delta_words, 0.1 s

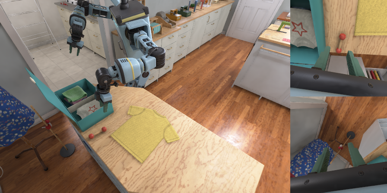R -588 582 1109, -42 91 1, 91 42 -2, 45. L -238 630 549, -18 98 -11, 57 1 -82, 40. Base. Camera 818, 0 70 71, 100 0 0

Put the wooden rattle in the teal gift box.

R right 0 L left 14 down 15 near 24 tipaway 3 ccw 1 tipright 2 B500500500
